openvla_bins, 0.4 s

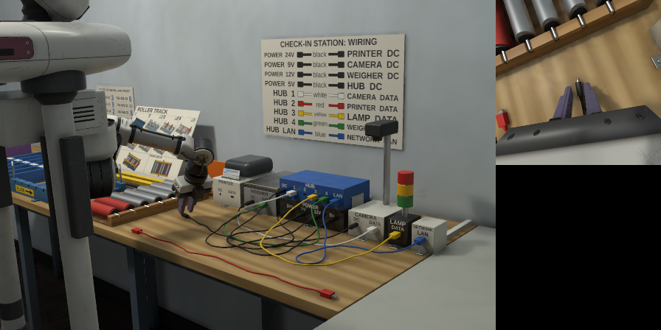R -190 134 1748, -27 77 57, 80 -14 58, 22. Base. Camera 523, -4 -98 -21

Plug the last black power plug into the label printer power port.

128 136 130 128 128 128 50 128 128 128
